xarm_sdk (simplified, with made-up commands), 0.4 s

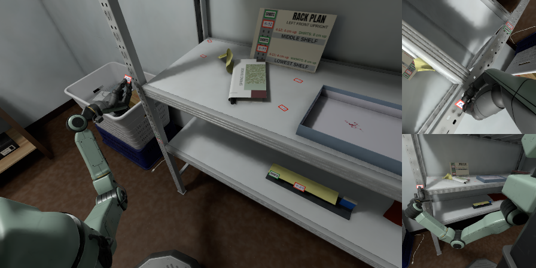R 432 600 484, 77 25 59, 56 18 -81, 0, tips 20 47 148, 31 62 150, 8 63 150, -13 51 68. Camera 282 -243 962, 34 58 -74, 80 -60 -11
arm.set_servo_cartesian([431.5, 600.2, 483.7, -54.1, 0.1, -71.9])
arm.set_gripper_position(0)
arm.move_thumb(19.5, 47.0, 148.5)
arm.move_index(31.2, 61.6, 149.9)
arm.move_middle(7.8, 62.7, 149.8)
arm.move_ring(-13.4, 50.9, 68.2)

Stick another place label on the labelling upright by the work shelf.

arm.set_servo_cartesian([451.1, 606.7, 482.2, -55.7, 0.0, -71.9])
arm.move_thumb(19.8, 54.2, 146.3)
arm.move_index(30.3, 58.3, 148.7)
arm.move_middle(7.4, 58.8, 148.0)
arm.move_ring(-13.4, 50.9, 68.1)
